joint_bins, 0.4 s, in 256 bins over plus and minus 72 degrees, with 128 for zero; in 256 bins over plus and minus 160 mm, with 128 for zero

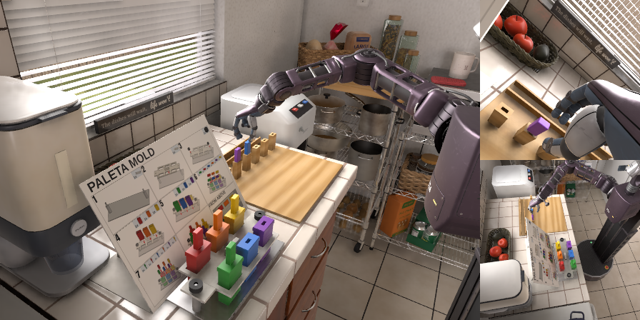R joints 109 51 -117 91 69 -58 66, 600 -270 163, 1 3 -100, 96 -29 0, 26, tips 12 20 105, 20 59 105, 5 59 105, -8 34 55, -18 33 50. Torso joints 728. Base. Camera 353 724 643, 22 -85 -48, -96 -27 3

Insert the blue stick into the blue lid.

118 134 128 116 127 140 114 82 128 128 128 128 128 128 128 128 128 128 128 128 128 128 128 128 128 128 128
